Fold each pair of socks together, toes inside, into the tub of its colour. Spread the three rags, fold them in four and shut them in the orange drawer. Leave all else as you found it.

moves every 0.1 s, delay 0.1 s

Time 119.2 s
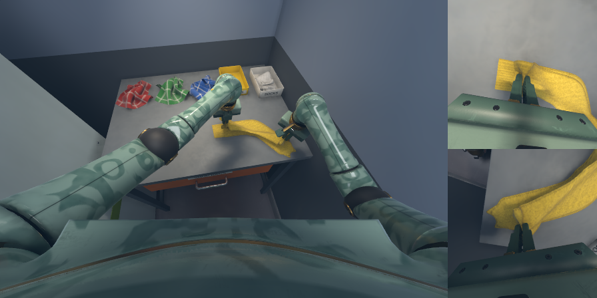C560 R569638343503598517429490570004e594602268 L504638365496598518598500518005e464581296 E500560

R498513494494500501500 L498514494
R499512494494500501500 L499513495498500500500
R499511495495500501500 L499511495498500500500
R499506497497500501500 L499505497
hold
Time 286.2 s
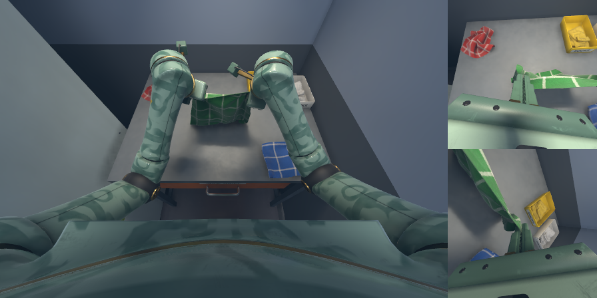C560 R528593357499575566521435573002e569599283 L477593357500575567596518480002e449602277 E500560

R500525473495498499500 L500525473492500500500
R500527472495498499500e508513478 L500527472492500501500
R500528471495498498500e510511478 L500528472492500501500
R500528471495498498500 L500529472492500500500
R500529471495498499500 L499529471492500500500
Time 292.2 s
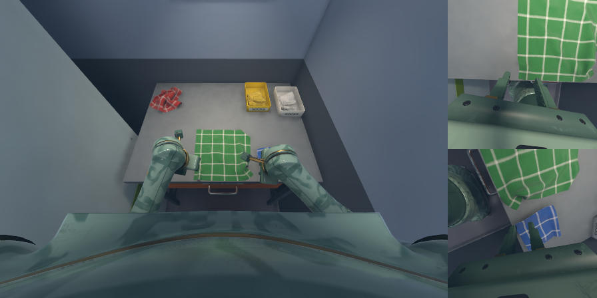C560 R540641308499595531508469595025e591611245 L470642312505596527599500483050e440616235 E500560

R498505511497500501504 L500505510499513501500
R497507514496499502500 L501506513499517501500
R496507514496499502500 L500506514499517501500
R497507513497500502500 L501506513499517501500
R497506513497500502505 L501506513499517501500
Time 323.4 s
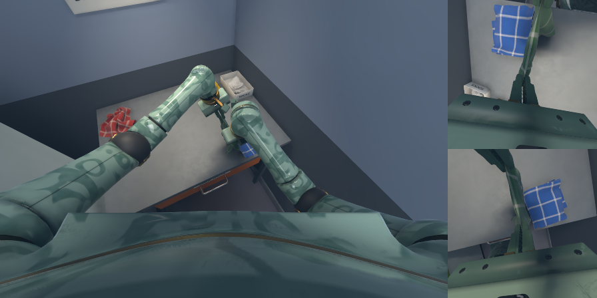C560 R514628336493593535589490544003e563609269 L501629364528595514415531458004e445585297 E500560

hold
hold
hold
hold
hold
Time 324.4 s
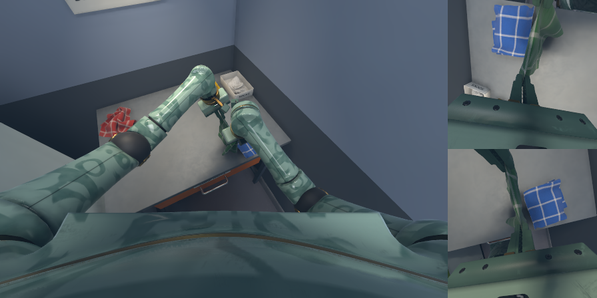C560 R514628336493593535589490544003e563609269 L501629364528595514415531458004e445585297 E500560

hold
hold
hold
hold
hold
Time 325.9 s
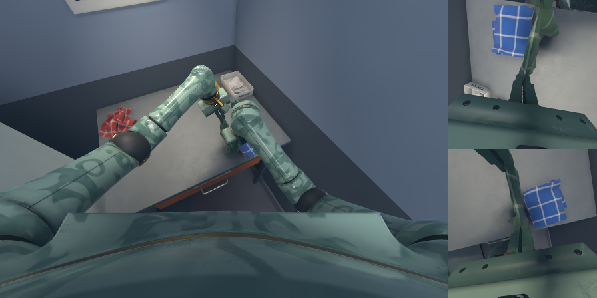C560 R514628336493593535589490544003e563609269 L501629364528595514415531458004e445585297 E500560

hold
Re503498503
R500499500e516493513
Re528486523
Re533481528
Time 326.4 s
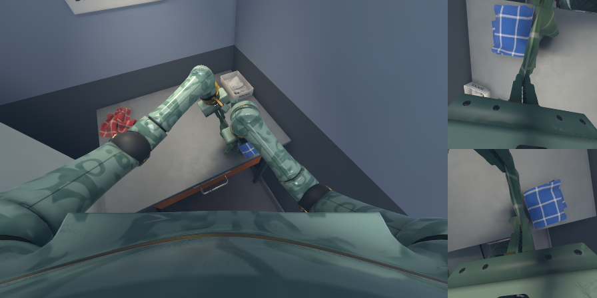C560 R514628336494593536589489544003e566607272 L501629364528595514415531458004e445585297 E500560

R500499500e532476530
Re529473531
R499499500e526470530
Re522467528
Re518466526
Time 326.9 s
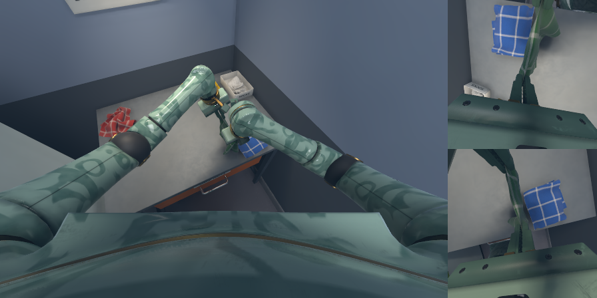C560 R514628336494593535589489544003e581595287 L501629363528595514415531458004e445585297 E500560

R500508499500500500500e510478516 L500508499500500499500
R499520499500500499500e501497503 L498520498500499498500
R492522496501500498500e491507497 L492522496501499497500
R483515491502500497500 L484516492502500497500
R476508488503500496500 L476508488502500497500
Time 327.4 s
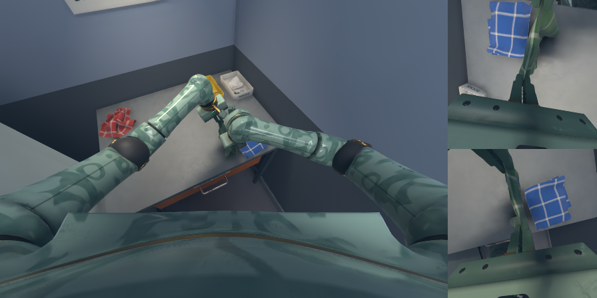C560 R512635335496593536589487544003e584587293 L499636362530594515416534458004e443588295 E500560

R471508485503499495500 L470508485502500497500
R471510486503499495500 L471510486502500496500
R474513487504500495500 L475514487502500494500
R477517488505500495500 L478518489502500493500
R478521488505499495500 L478521489503500493500
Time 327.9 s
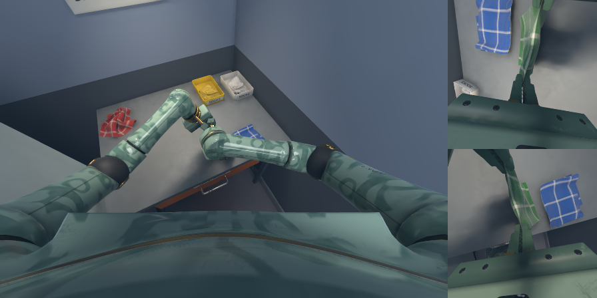C560 R498641328504591541587476543003e569592292 L486642356538591519419542459004e428596285 E500560

R478523489506499494500 L478523489504500493500e483514474
R477524488506499494500 L477525489504500493500
R477524488506499493500 L477526489504500492500
R478526489506499493500 L478526489504500491500
R479526489506498493500e463500488 L479526489504500493500
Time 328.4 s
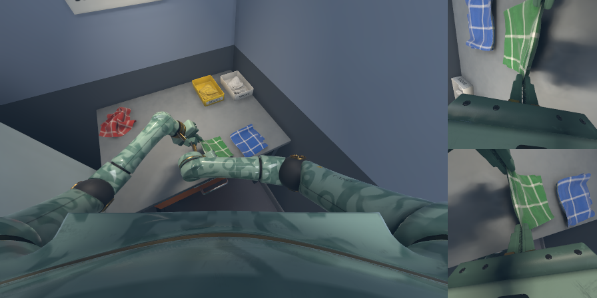C560 R486655322514585551583462541003e552596287 L474655350550583524425555463004e419602271 E500560

R479525488505498494500e462494491 L479525489503500495500
R485517492504499496500e471493494 L485518492502500497500
L494508497
hold
L501499500
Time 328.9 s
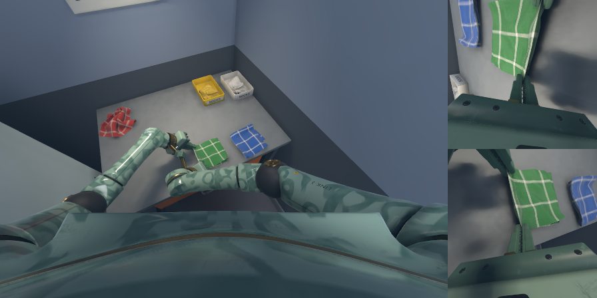C560 R479663318520580557579453539003e536594282 L466664346555579527429562465004e415605264 E500560

hold
hold
hold
R498499499497500505513 L499499499497500504512
R495498497495500510529 L496498497495500509528
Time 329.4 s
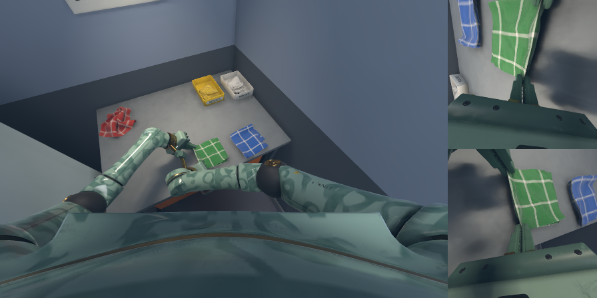C560 R479663318519580557580454539003e536594282 L466664346555579527429561465005e415605263 E500560

R494498497494500512500 L493498497495500512500
R491499496494500512500 L491499496494500512500
R487500494494500512500 L487500493494500513500
R484501492495500512500 L484501492493500514500
R483501491495500513500 L484501491493500514500
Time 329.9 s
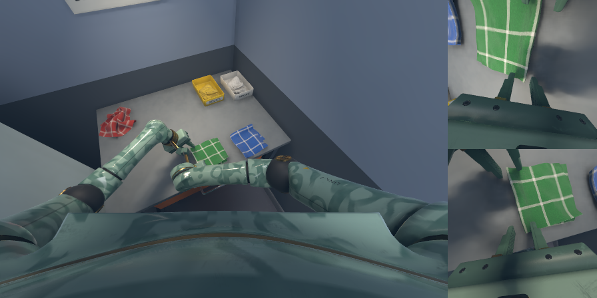C560 R474663316501588547587476543032e543595285 L461664344536592518418540460032e414602267 E500560

R485500492494500513500 L485499493493500513500
R491494496494500512500 L490493495494500512500
R495485498495500511500e516496510 L495485497495500510503
R498474499496500510500 L498474499496500509500
R498469499496500509500 L498468499496500508500
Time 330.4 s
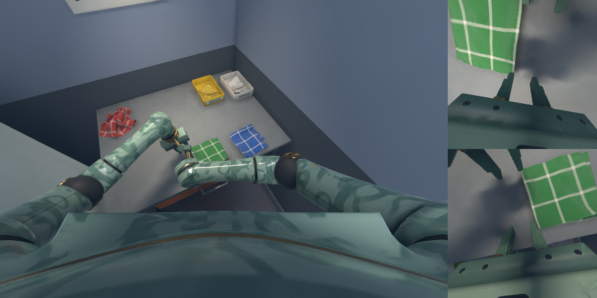C560 R468659313482590538590500544032e549595287 L456660341515599508412517456035e413599272 E500560

R499478500497500505500 L499477499
R499492500
R499499500500500500500
L500499500500501500500
R501500499
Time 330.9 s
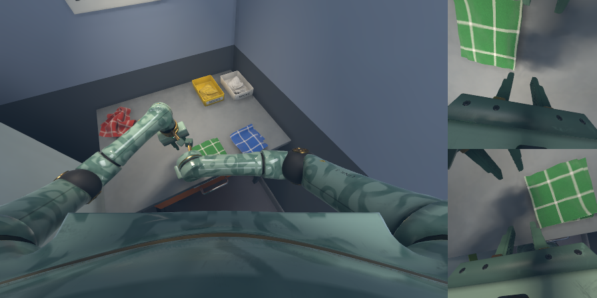C560 R468651313476590535590507544032e553593290 L455652341510599505411511456035e413597276 E500560

hold
hold
hold
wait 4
R506496505 L504496502499493498500
R512492510501500500500 L507492505499486497500e507502502
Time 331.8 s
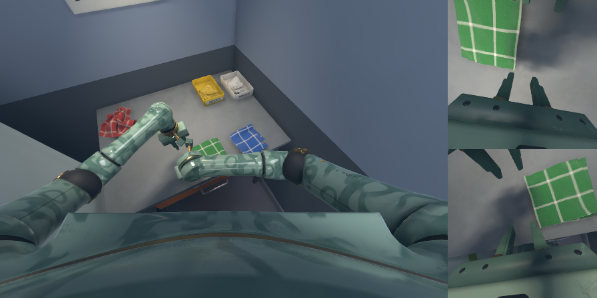C560 R468651313476590535590507544032e553593290 L455652341510599505411511455035e413596276 E500560

R516491512 L509490507499483496500
R516491512501500500500 L509491507499483495503
R515491511501500500500 L509490508500484495500
R515492511 L509490507500484496500
R515492512501501500500 L509491507499484496500
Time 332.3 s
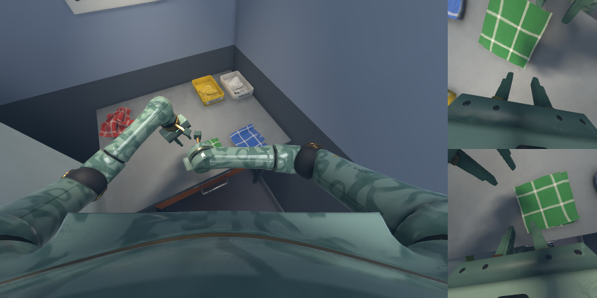C560 R476647319476590537590506544032e561591293 L460647345516598507430517431038e415597277 E500560

R515491512e513492507 L509491508499483495500
R515491512501500500500 L509490508499483495500
R515491512502500500497 L509490507499484496503
R515492511 L508490507499484496500
R515491511 L508490508500483495500
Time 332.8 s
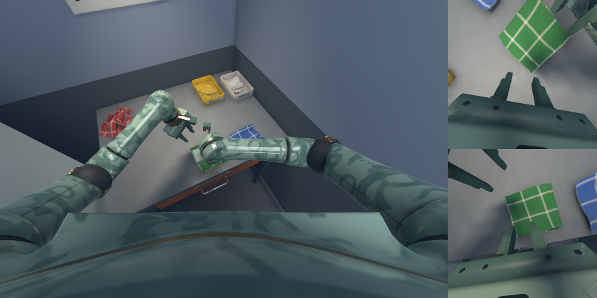C560 R484643326476589539590505544029e569588296 L464642349521597511455520413041e418597279 E500560

R515491511501500499500 L508490508500484495500
R515492512 L509491507499484496500
R515492512501500500500 L509490508499484496500
R515491512 L508491508499484496504
R515491511501501500500 L508491507499484495500
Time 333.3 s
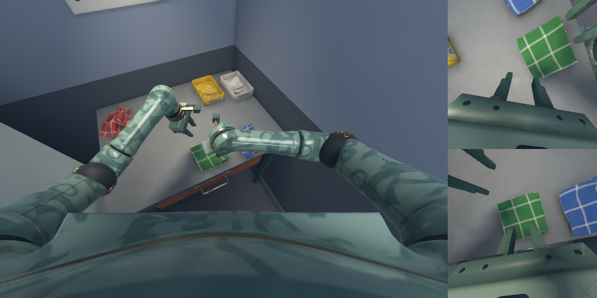C560 R492638332476588540590504544029e576585297 L469637353525595517485521403041e421597281 E500560

R515491511 L508490507500483495503e509503501
R516492511502500499500 L508490508500483496500
R514492511 L508491507499485496500
R509494507 L505494505499490497500
hold
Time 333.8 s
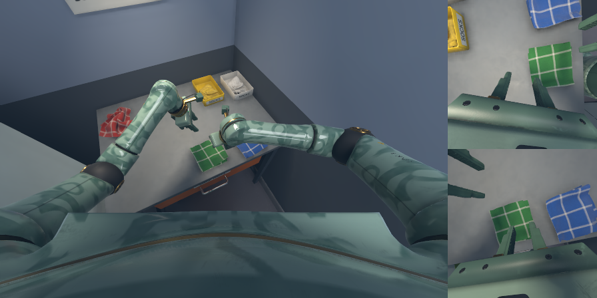C560 R499634338477588542590503543029e582582298 L473633357527593523515520403046e425597282 E500560

hold
hold
hold
R500500500
Re500505497
Re498516489
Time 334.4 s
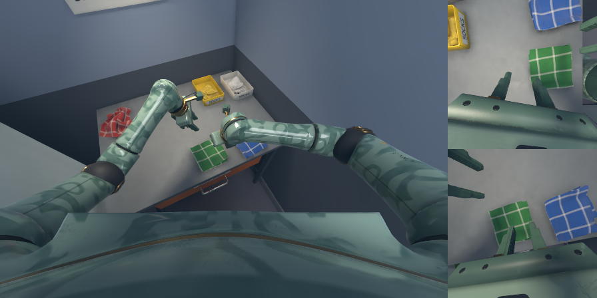C560 R499634338477588542590503543029e583581298 L473632357527593523516520403046e425597282 E500560

R500500499e495526481
Re493529477
Re490528476
R500500499e487527475
R501500499e489520480
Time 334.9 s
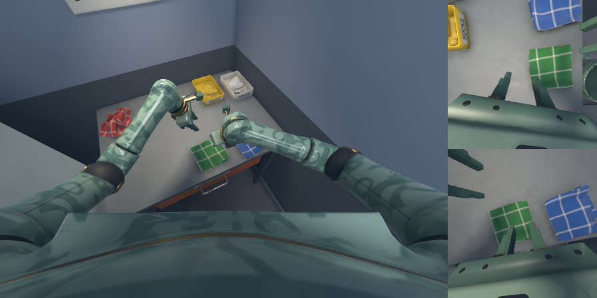C560 R499634338476588542590503544029e580593289 L473632357527593523516520403046e425597282 E500560

hold
R500500500
hold
hold
R506495505 L504496503500493498500
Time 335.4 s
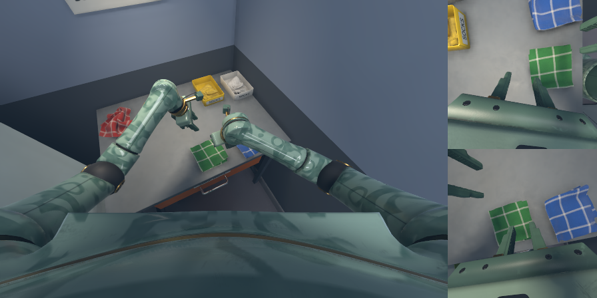C560 R499634338476588542590503543029e577598284 L473633357527593523516520403046e425597282 E500560

R513492510501501500500 L507492506500486496500
R516491512 L509489508500483496500
R516491512 L508490508499483496500
R515491512501500500500 L508490508499483495500
R516491511 L507490508499483495500
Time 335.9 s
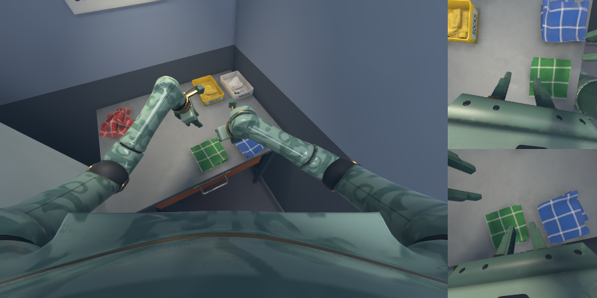C560 R505630343477587543590503543029e581596286 L476629361527592529538517409046e428598283 E500560

R515491511501501500500 L508490508499484496500
R516491512502501500500 L508490508499484496500
R515491512 L508490508500483496500
R515490512 L508490508500483495500
R515491511501500499500 L507490508499483495500
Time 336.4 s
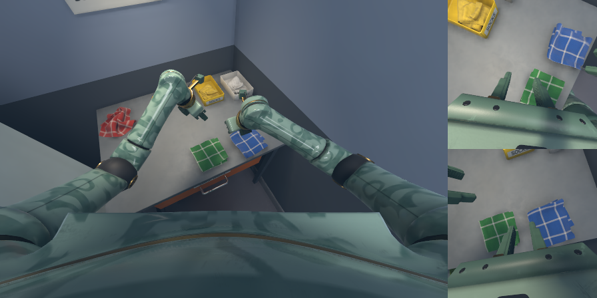C560 R513626349477586546591502542029e587593287 L480624365525590535565511425046e434597285 E500560

R515491511 L507490508499484496500
R516491512501500500500 L507490507500483496500
R516491512501501500500 L508490507500483496500
R515491512502501500500 L508491507499483495500
R514491511 L506491507499485496500
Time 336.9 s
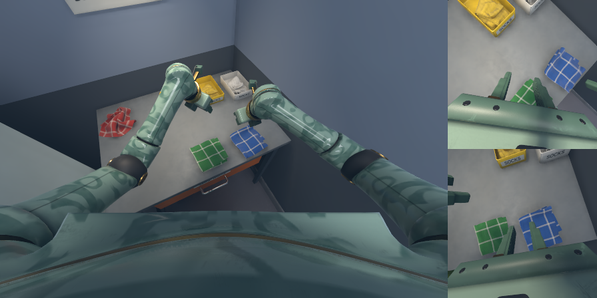C560 R521621356478585547591501542029e592589288 L484619369520589541586504449046e441596287 E500560

R509495506 L504494504500491497500
hold
hold
hold
hold
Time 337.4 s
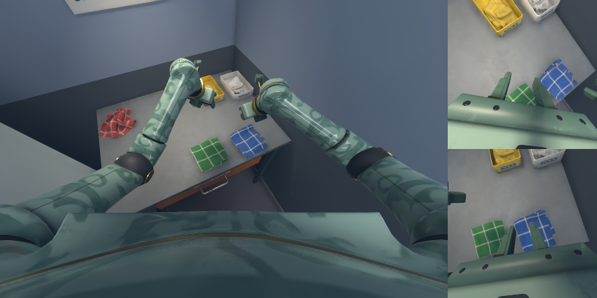C560 R525619359478585548591500541029e594588289 L486616371518588544593500462046e445595288 E500560

hold
R499499499
hold
hold
hold
L500499500e507501499
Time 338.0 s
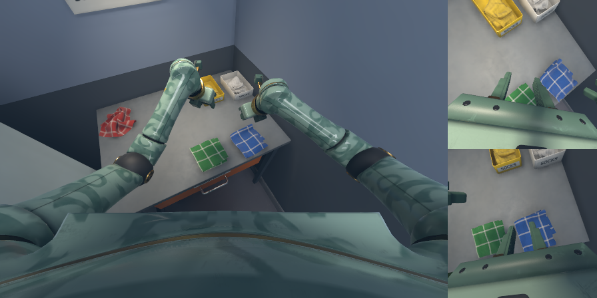C560 R525619359478585548591500541029e594588289 L486617371518588544592500462046e444595288 E500560

Le512503497
hold
hold
hold
B501500503
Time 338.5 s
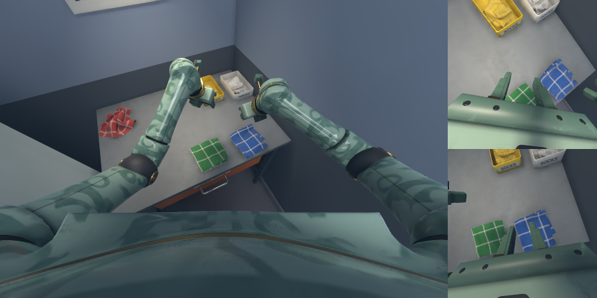C560 R525619359478585548591500541029e594588289 L486616371518588544592500462046e447596287 E500560

B503500510
B507501522
B511501534
B514502544
B517502555
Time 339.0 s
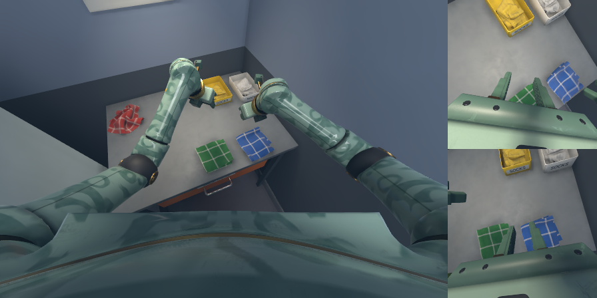C560 R525619359478585548591500541029e595588287 L486616371518588544592500462046e448596287 E500560

B519503563
B521503569
B523503575
B524503578
B525504580
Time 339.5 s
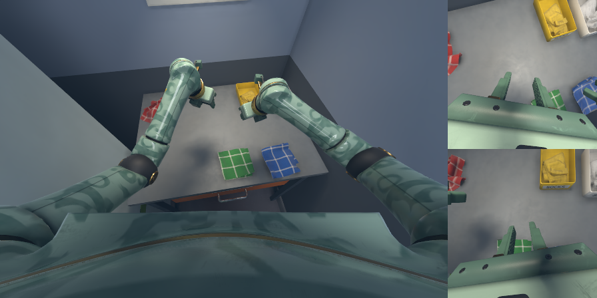C560 R525619359478585548591500541029e595588285 L486616371518588544592500462046e449596287 E500560

B525504580
B524504578
B523504574
B521503568
B518502560
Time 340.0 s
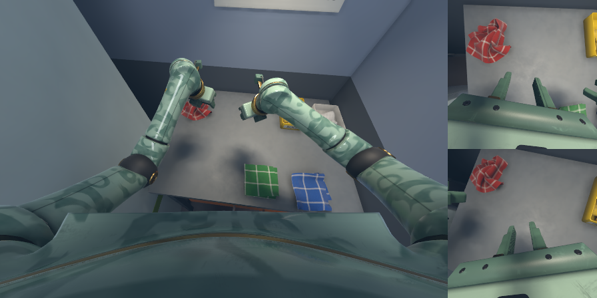C560 R525619359478585548591500541029e595588285 L486616371518588543592500462046e449596287 E500560

B516502553
B513502543
B510501532
B506501520
hold
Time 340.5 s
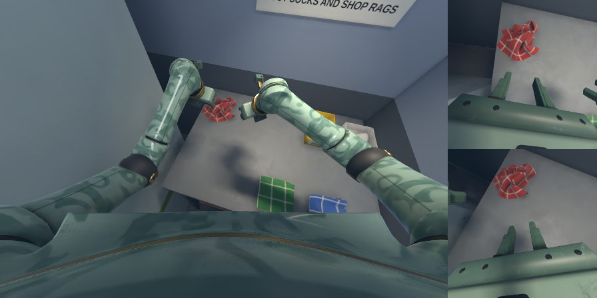C560 R525619359478585548591500541029e594588287 L486616371518588543592499462046e448596287 E500560

hold
hold
hold
hold
hold
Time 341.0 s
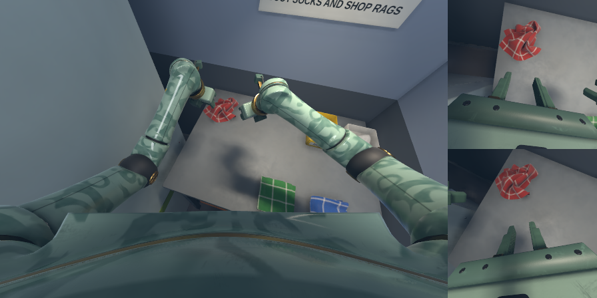C560 R525619359478585548591500541029e594588289 L486616371518588544592500462046e447596287 E500560

hold
R500500499
R500504500e500505500 L500504500e502505500
R500511500e499513500 L500512500e504513499
R500519500e499521500 L500519499e505521499
R500524500e499525500 L500524500e505525499
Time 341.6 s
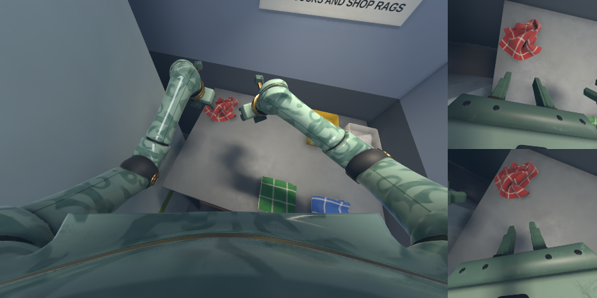C560 R525619358478585548591500541029e593588288 L486617371518588543592500462046e448596286 E500560

R500528499e500527500 L500527500500500500500e504526499
R500525499e500525501 L500525500e504526500
R500520500500500500500e500523502 L500520500e504524500
R500518500e500522503 L500519499e504523500
R500519499e500523502 L500519499e504524500
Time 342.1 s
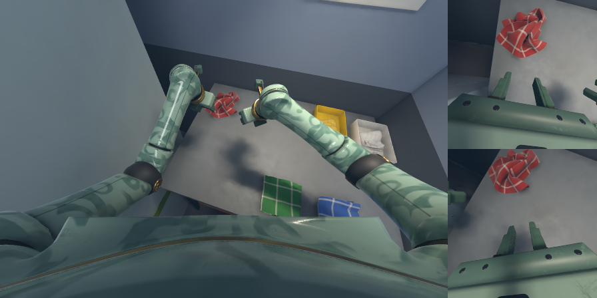C560 R525621355478585548591500541029e594589285 L486619368518588543592500462046e450598282 E500560

R500520500e501524502 L500520499e505524500
R500520500e500523503 L500520500e506524501
R500519500e501523503 L500519500e507524500
R500517499e501523503 L500517500e508524500
R500513499e501522505 L500513499e511523501
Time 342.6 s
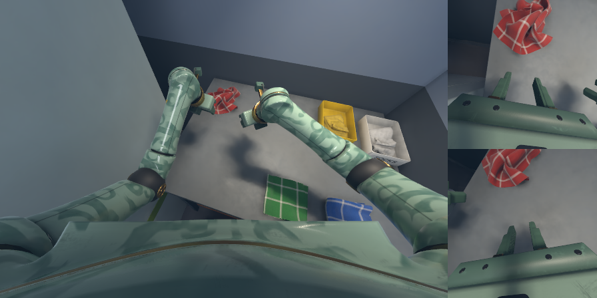C560 R525621352478585548591500541029e594591283 L486618364518588543592500462046e453600279 E500560

Re500514504 L500505499e511514500
R500500500 Le507504500
R499498499
hold
hold
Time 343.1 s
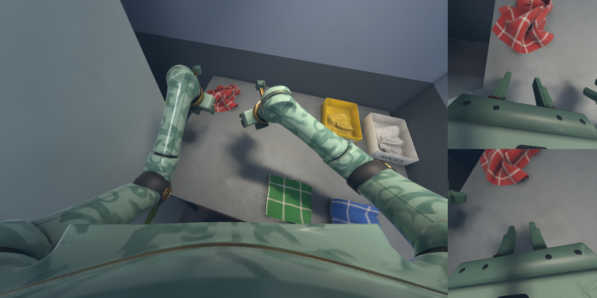C560 R525618350478585548591500541029e594592283 L486616362518588544592500462046e457601277 E500560

R502508516502495501500
R504515531503490502500
R505517538504488502500
R505517539505488503500
R505517539505489503500
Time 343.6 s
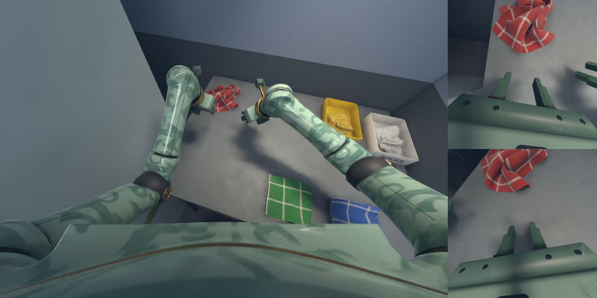C560 R526624362469582548585501553029e594591284 L486616362518588543592500462046e457601277 E500560

R506517539504488503500
R505516538504488503500
R505515536505489503500
R503509523
R502503508502498500500
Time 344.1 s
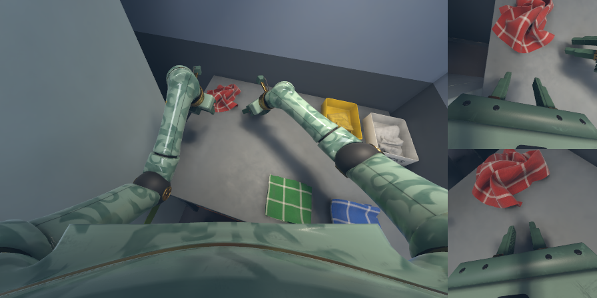C560 R528633382456577546572500569029e587587291 L486616362518588543592500462046e457601277 E500560

hold
R500500499500500500500
hold
hold
R483491507499503499507
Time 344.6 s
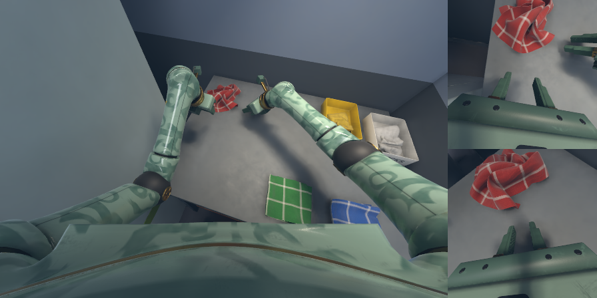C560 R529633383455577546572500570029e586586292 L486616362518588543592500462046e457601277 E500560

R468484514499506499515
R464484516499508498500
R471492514498508498500
R479500515499505499500
R485509515
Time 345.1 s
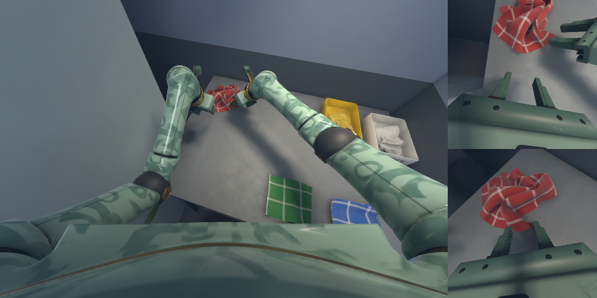C560 R514628389462579548579500561044e573581298 L486616362518588543592500462046e457601277 E500560

R493517509
R498522503
R501519499
R500513499
R501507499
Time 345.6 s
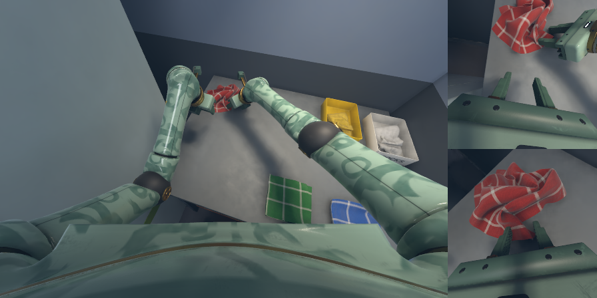C560 R511636393462578549579500561044e561578301 L486616362518588543592500462046e457601277 E500560

R501507499
hold
hold
R501505499499501499491
R502502500499501499482
hold
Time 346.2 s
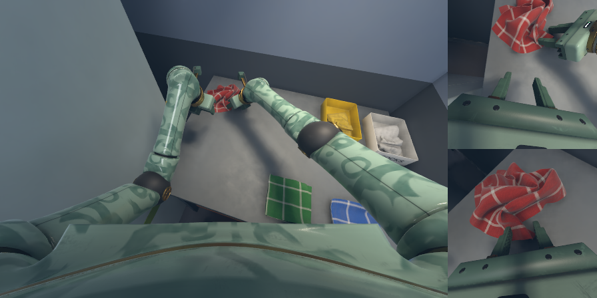C560 R511636393462578549580501561036e561578301 L486616362518588543592500462046e457601277 E500560

R503502501500500499490
R503502501
R503502501500500499492
hold
R502502500
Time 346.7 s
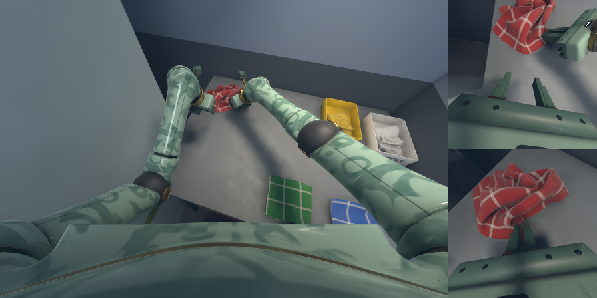C560 R512636394462579549580500560008e561578301 L486616362518588543592500462046e457601277 E500560

R502502500500500499497
R502502500
R502502500500500500503
R502502500500500500495
hold
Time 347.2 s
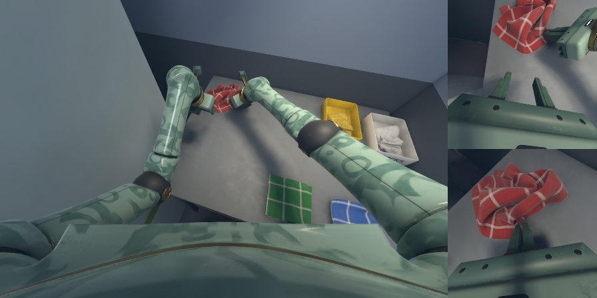C560 R513636394463578550580500560004e561578301 L486616362518588543592500462046e457601277 E500560

R501501499
hold
hold
hold
R513496490498507499500 L502500506
